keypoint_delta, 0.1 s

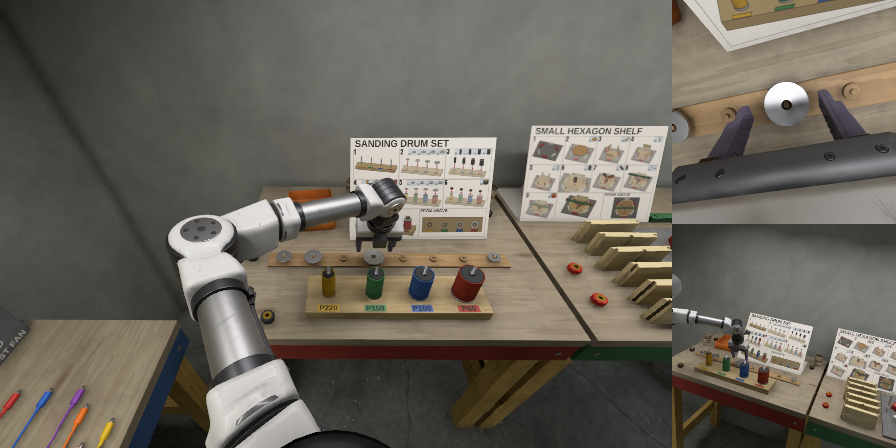R 105 577 563, 0 96 29, 100 0 0, 75. Base. Head 0 41. Camera 634, 0 66 75, 100 0 0

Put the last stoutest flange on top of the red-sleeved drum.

R500526500 B500500500 E500500
